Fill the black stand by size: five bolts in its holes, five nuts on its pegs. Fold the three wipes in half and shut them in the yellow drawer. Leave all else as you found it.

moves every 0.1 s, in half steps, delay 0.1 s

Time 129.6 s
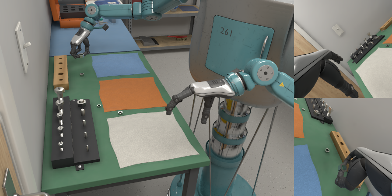C532 R426640559500600500432500426010t518529607i518564608m506545563e510583572 L531613408459591494590542514096t515512623i521394624m504394625e638607399

R516494443500486500500
R518494439500488500500
R520494436498488499500
R522496432498488499500
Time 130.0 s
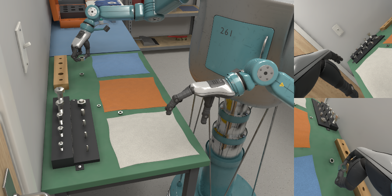C532 R430639545500600500440500420010t518529607i518564608m506545563e512585572 L531613408459591494590542514096t515512623i521394624m504394625e638607399

R522496428500488500500e506502501
R523496426500488500500
R522496423498488499500
R521496422497488501500
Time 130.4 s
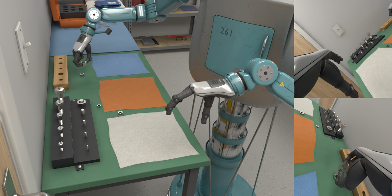C532 R435638530500600500448500415010t518529607i518564608m506545563e513585571 L531612408459591494590542514096t515512623i521394624m504394625e638607399

R521498422497490501500
R521498422500490500500
R520498424500490500500
R519498426500490500500
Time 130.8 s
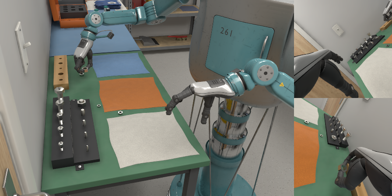C532 R439638516500600500453500412010t518529607i518564608m506545563e511587569 L531613408459591494590542514096t515512623i521394624m504394625e638607399

R516498426498490499500
R515498428498490499500
R511500431498490499500
R509500431499490502500
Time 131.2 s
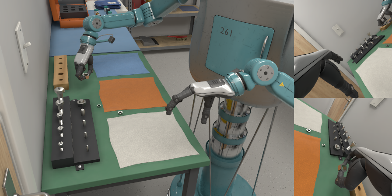C532 R442638500501600500460500409010t518529607i518564608m506545563e506588565 L531613408459591494590542514096t515512623i521394624m504394625e638607399

R506500432499490502500
R505502434500490500500
R504504436500492500500t499503499
R503504437498492499500
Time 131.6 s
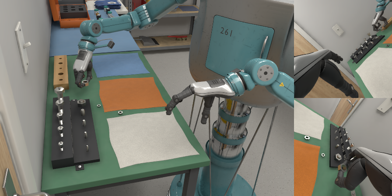C532 R443638485500600500467500406010t518529607i518564608m506545563e500590558 L531613408459591494590542514096t515512623i521394624m504394625e638607399

R502504439498492499500
R501504441500492500500
R504506445499494502500
R504506447499496502500
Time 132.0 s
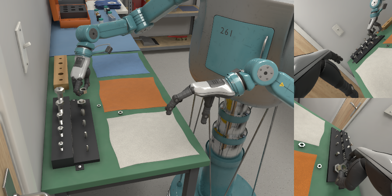C532 R444640472500600500472500404010t517529607i518564608m506545563e495592549 L531613408459591494590542514096t515512623i521394624m504394625e638607399

R505506450
R505506455
R506510460
R506510464
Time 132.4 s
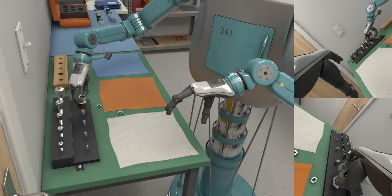C532 R445641464500600500473500404010t517529607i518564608m506545563e494595542 L531613408459591494590542514096t515512623i521394624m504394625e638607399

R505512466
R505514471
R505510482
hold
